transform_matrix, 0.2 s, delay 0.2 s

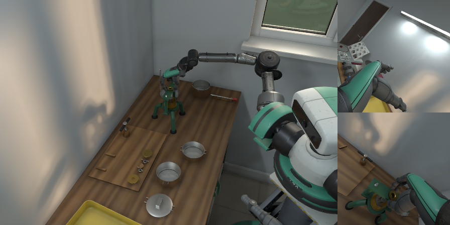R 221 -725 217, -2 -3 -100, 65 -76 2, 26, tips 15 26 124, 23 67 125, 6 67 125, -10 42 56, -22 41 51. L 569 102 539, 29 -96 -4, -95 -28 -15, 96, tips 15 12 123, 21 -106 124, 4 -106 125, -13 -107 122, -28 -104 102. Base. Camera 833 303 1068, -39 -66 -64, -86 51 0
right matrix: 0.763 0.646 -0.017 0.221 0.645 -0.763 -0.035 -0.725 -0.035 0.016 -0.999 0.217; gripper: 0.026; thumb: 0.015 0.026 0.124; index: 0.023 0.067 0.125; middle: 0.006 0.067 0.125; ring: -0.010 0.042 0.056; little: -0.022 0.041 0.051
left matrix: -0.132 -0.949 0.287 0.569 -0.081 -0.278 -0.957 0.102 0.988 -0.149 -0.040 0.539; gripper: 0.096; thumb: 0.015 0.012 0.123; index: 0.021 -0.106 0.124; middle: 0.004 -0.106 0.125; ring: -0.013 -0.107 0.122; little: -0.028 -0.104 0.102
base: 0.000 0.000 0.000

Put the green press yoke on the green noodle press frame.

right matrix: 0.763 0.646 -0.016 0.221 0.646 -0.763 -0.036 -0.724 -0.036 0.017 -0.999 0.209; gripper: 0.011; thumb: 0.018 0.057 0.113; index: 0.022 0.051 0.121; middle: 0.005 0.053 0.119; ring: -0.010 0.042 0.057; little: -0.021 0.041 0.051
left matrix: -0.132 -0.949 0.287 0.569 -0.080 -0.278 -0.957 0.103 0.988 -0.149 -0.040 0.539
